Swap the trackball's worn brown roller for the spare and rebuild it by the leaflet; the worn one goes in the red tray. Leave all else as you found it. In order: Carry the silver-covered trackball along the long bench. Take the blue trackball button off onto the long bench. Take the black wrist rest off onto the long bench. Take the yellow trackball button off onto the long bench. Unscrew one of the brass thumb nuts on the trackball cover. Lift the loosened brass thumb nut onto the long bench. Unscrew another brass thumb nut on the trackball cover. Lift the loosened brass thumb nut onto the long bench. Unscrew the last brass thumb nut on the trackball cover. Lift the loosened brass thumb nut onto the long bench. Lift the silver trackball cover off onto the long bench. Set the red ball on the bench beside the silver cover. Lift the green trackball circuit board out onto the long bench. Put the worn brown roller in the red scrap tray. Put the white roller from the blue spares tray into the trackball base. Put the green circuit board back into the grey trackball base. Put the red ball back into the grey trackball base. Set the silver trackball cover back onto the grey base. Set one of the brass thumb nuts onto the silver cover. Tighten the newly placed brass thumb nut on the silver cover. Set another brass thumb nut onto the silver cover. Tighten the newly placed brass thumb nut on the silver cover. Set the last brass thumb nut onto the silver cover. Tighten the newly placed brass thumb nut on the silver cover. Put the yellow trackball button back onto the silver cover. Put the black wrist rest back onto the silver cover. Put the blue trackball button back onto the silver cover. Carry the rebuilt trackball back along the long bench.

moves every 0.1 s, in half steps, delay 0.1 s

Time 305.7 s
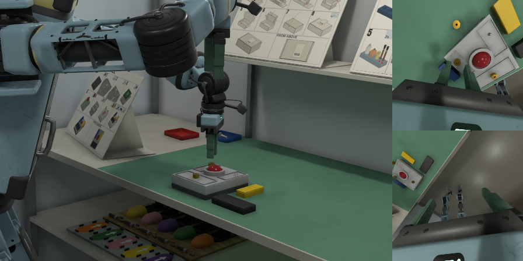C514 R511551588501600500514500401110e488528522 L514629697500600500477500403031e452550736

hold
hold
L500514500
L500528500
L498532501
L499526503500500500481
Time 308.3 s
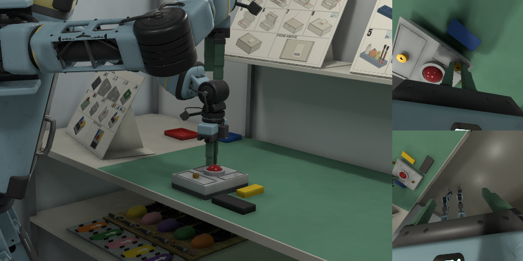C514 R511551588501600500514500401110e488528522 L514635697500600500532500595018e451558734

L500500500500382500500
L500500500500380500500
L500500500499380498500
L499500498501382497500
L499500498500382500500e497506499
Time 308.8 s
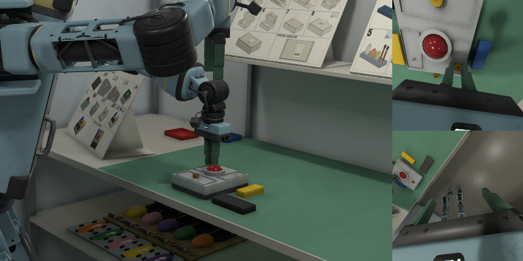C514 R511551588501600500514500401110e488528522 L514635697500600500421500562018e449561734

L499500498500380500500
L500500500499380498500
L500500500499390498500
L500500500500432500500
L500500500500474500500
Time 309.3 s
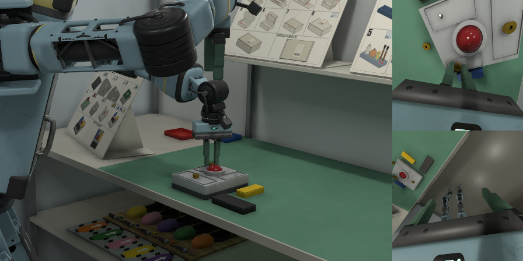C514 R511551588501600500514500401110e488528522 L514635697500600500407500463018e449564734

hold
hold
L500500500500550500510
L500500500500600500500
L500500500501618502500e505484502
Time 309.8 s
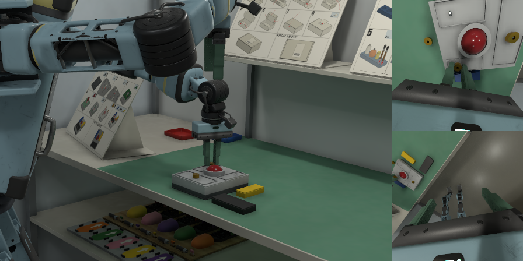C514 R511551588501600500514500401110e488528522 L514635697500600500404500471019e449563734

L500500500501620502500
L500500500501620502500
L500502500501618502500
L500498500498618501500
L500498500498620501500
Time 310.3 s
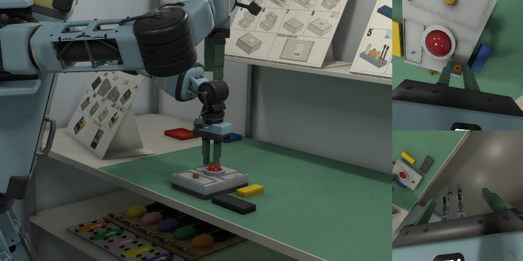C514 R511551588501600500514500401110e488528522 L514635697500600501441499581027e450560734

L500500500500620500500
L500500500501618502500e506486499
L500500500501618502500
L500500500500618500500
L500500500500620500500
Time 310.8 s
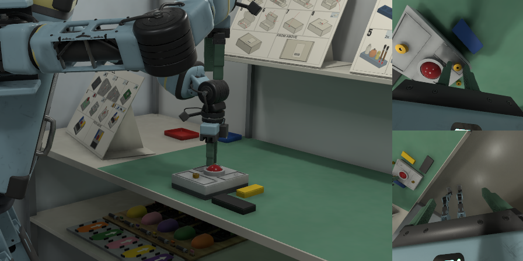C514 R511551588501600500514500401110e488528522 L514635697500600500537500593027e451557734

L500500500501620502500
L500500500501618502500
L500500500501618502500
L500500500499618503500
L500500500499620503500e504486500
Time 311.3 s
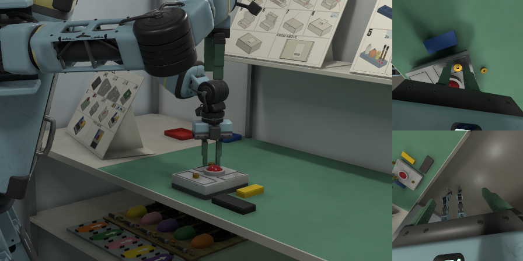C514 R511551588501600500514500401110e488528522 L514635697500600501600500508027e451556735

L500500500500620500500
L499500498500618500500
L500500500501618502500
L502498499501618502500
L502500499501620502500
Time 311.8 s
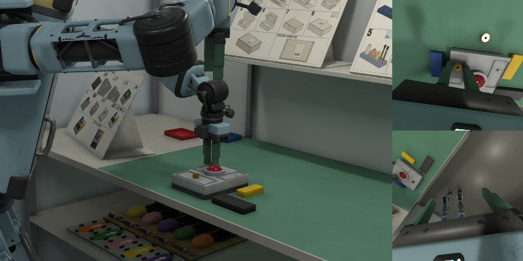C514 R511551588501600500514500401110e488528522 L514635697500600500541500409027e452553734

L500500500501612502485
L500500500500568500500
L500500500500514500500
L500500500500452500500
L500500500500406500500e500500500
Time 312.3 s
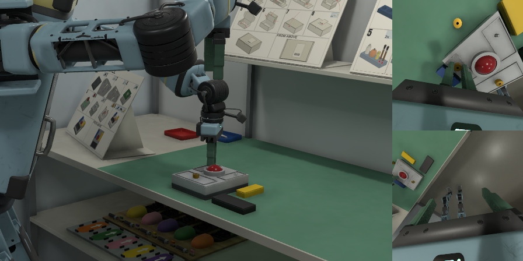C514 R511551588501600500514500401110e488528522 L514635697500600500485500401018e453553734

L500500500499386498500
L500500500499380498500
L500500500499380498500
L500500500499380498500
L500500500499382498500
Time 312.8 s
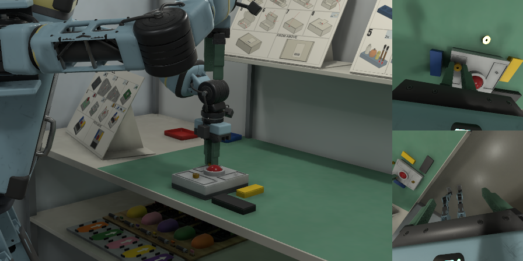C514 R511551588501600500514500401110e488528522 L514635697500600501580501440018e452555734

L500500500499382498500e498502501
L500500500499380498500
L500500500499380498500
L500500500499382498500
L500500500501382497500
